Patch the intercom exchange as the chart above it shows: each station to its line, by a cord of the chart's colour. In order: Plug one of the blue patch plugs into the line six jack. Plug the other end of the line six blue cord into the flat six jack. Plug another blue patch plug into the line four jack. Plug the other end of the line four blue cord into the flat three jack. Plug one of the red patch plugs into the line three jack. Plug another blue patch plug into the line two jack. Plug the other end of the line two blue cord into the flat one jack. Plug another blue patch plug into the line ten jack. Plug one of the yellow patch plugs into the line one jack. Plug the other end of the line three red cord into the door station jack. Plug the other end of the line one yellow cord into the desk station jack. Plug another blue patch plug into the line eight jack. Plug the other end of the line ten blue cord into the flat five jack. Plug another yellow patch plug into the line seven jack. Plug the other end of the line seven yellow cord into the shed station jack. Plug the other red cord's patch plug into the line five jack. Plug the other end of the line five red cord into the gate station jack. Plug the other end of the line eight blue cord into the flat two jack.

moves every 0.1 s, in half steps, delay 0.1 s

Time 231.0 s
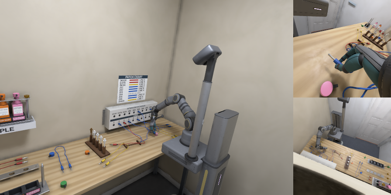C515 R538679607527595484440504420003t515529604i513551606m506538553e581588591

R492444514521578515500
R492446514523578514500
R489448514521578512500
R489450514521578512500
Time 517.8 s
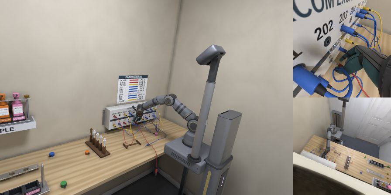C515 R491668631447583519565525572014t513521604i513558605m506537560e558586564

hold
Ri500499500
Rt500501500m500500501
hold
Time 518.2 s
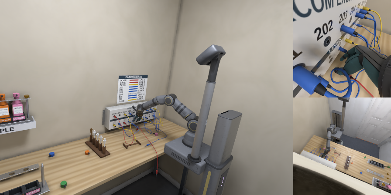C515 R491668630447583519565525572016t513520604i513559605m505537562e558586564

hold
hold
hold
hold
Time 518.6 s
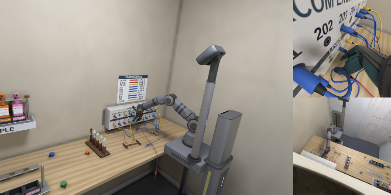C515 R491668630447583519565525572015t513520604i513559605m505536562e558586564

hold
hold
hold
hold
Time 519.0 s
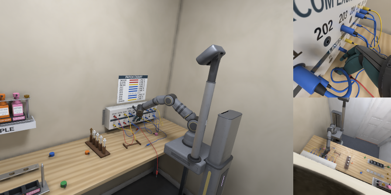C515 R491668630447583519565525572015t513520604i513559605m505536562e558586564

hold
hold
hold
hold
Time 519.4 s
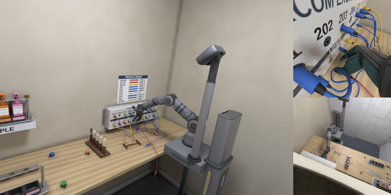C515 R491668630447583519565525572015t513520604i513559605m505536562e558586564

hold
hold
hold
hold
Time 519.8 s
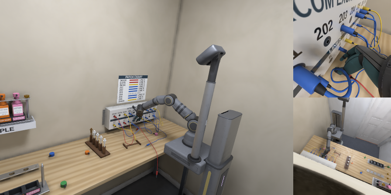C515 R491668630447583519565525572015t513520604i513559605m505536562e558586564

hold
hold
hold
hold
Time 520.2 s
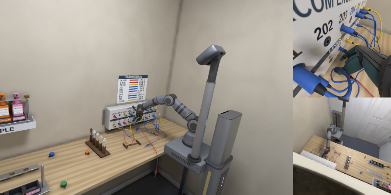C515 R491668630447583519565525572015t513520604i513559605m505536562e558586564

hold
hold
hold
hold
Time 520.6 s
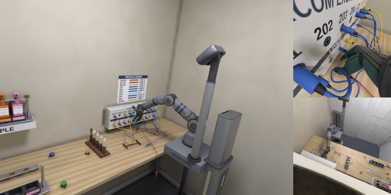C515 R491668630447583519565525572015t513520604i513559605m505536562e558586564

hold
hold
hold
hold
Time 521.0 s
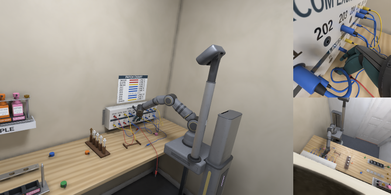C515 R491668630447583519565525572015t513520604i513559605m505536562e558586564

hold
hold
hold
hold
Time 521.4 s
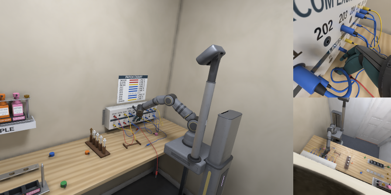C515 R491668630447583519565525572015t513520604i513559605m505536562e558586564

hold
hold
hold
hold
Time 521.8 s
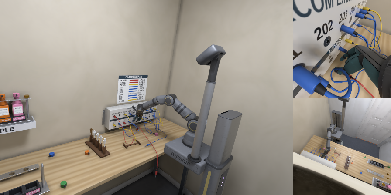C515 R491668630447583519565525572015t513520604i513559605m505536562e558586564

hold
hold
hold
hold
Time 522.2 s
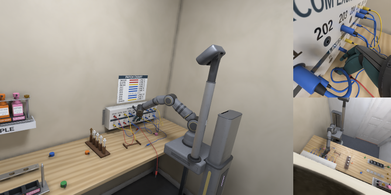C515 R491668630447583519565525572015t513520604i513559605m505536562e558586564

hold
hold
hold
hold
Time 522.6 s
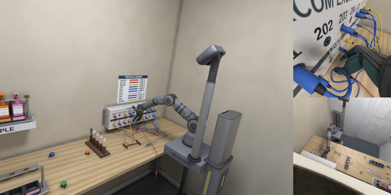C515 R491668630447583519565525572015t513520604i513559605m505536562e558586564

hold
hold
hold
hold
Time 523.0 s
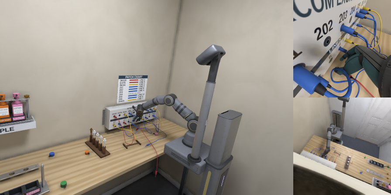C515 R491668630447583519565525572015t513520604i513559605m505536562e558586564

hold
hold
hold
hold
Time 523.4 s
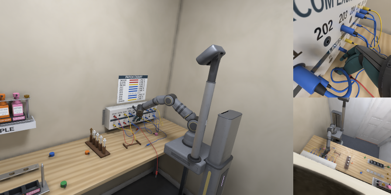C515 R491668630447583519565525572015t513520604i513559605m505536562e558586564

hold
hold
R499500501
R496500504
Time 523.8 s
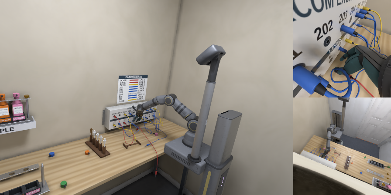C515 R491668630447583519565525572015t513520604i513559605m505536562e558586564

R494500503501500501500
R499496499
R508490489
R525482474
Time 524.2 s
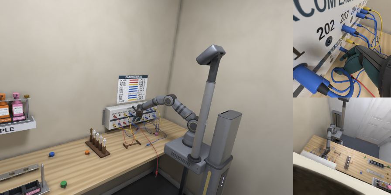C515 R490668630447582519565525572015t513520604i513559605m505536562e558586564

R538476461501496499500
R547474451510484493500
R550476445521470484500
R550480443529454478500
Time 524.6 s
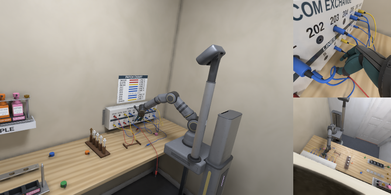C515 R496664625447583519562522575015t513520604i513559605m505536562e561579560

R548484441533446474500
R546488444533438474500
R544492445532434475500
R543496447529432478500
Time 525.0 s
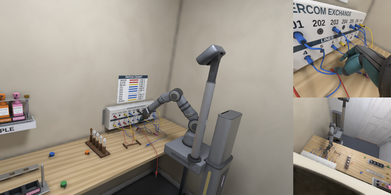C515 R503662616452586520540500592015t513520604i513559605m505536562e564571550

R540500447526430478500
R539504446522428480500
R539508446519426480500
R539510446517424483500
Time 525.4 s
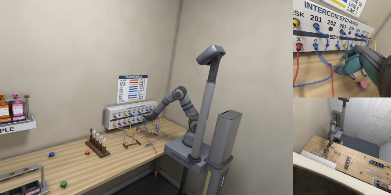C515 R509662608456588516503484599015t513520604i513559605m505536562e569566544

R537510444515422484500
R539510443511422486500
R537510441510422487500
R540512441508422489500
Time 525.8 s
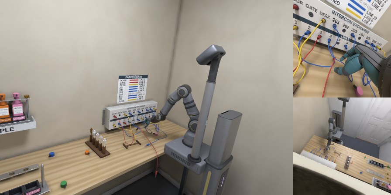C515 R515664599459591506463478590015t513520604i513559605m505536562e577562547

R541514440506420491500
R541514440501420493500
R541516440497420494500
R541518443491420494500
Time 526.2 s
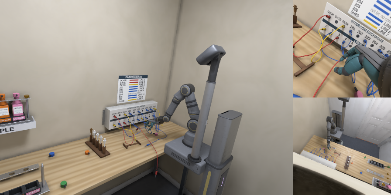C515 R522666589464593493429477567015t513520604i513559605m505536562e584560551

R541520443489420492500
R540524444484420490500
R539524446484422488500
R536528448484422485500e474524533
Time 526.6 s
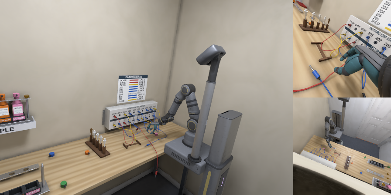C515 R528669579474593475407483533015t513520604i513559605m505536562e586560556

R532532453487424482500
R528534457488428480500
R523538459490434479500
R519538466491446483500
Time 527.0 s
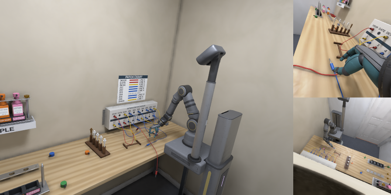C515 R533673571495592462400493495015t513520604i513559605m505536562e582564561

R515540470494460486500
R509538476496476490500
R507534481
R504524487
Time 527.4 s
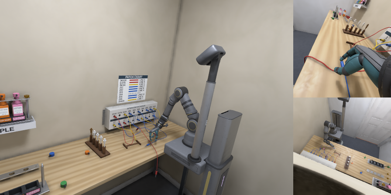C515 R536680567510591459403500474015t513520604i513559605m505536562e576569564

R503512494500498500500
hold
hold
hold
R504512487
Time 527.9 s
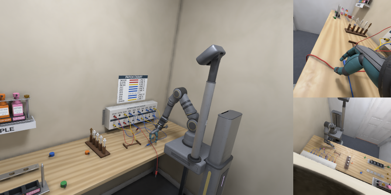C515 R536682565511591459404500473015t513520604i513559605m505536562e575571566

R508524474
R511536463
R513540460
R511536466
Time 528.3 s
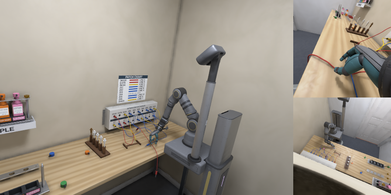C515 R537685562511591459404500473015t513520604i513559605m505536562e574572566

R509532470
R505524483
R504518490
hold
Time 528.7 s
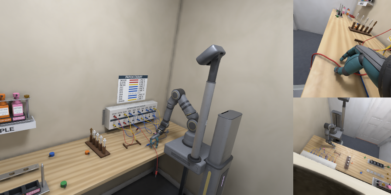C515 R538690557511591459404500473015t513520604i513559605m505536562e572574568

hold
R500502500
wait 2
Rt500502500i500497500
Rt500504500i500495500
Ri500495500
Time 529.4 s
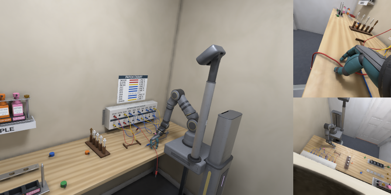C515 R538691557511591459404500473015t513520604i513559605m505536562e571575569

Rt499505500i500495500
Rt499504500i500495500
Rt499504500i500494500
Rt500505500i501494500
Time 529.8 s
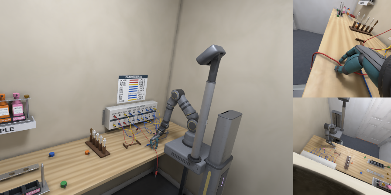C515 R538691557511591459404500473008t513524605i513553606m505536562e571575569

Rt500506500i501494500
Rt499506500i501494500
Rt499506499i501494499
Rt499507499i501494498
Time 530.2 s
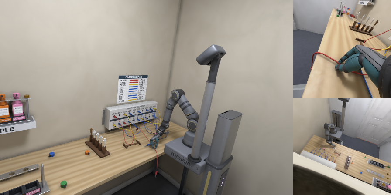C515 R538691557512591459404500473000t514529605i514546606m505537562e571575569

Rt499507499i501494498
hold
Rt499507499i501496499
Rt499507498
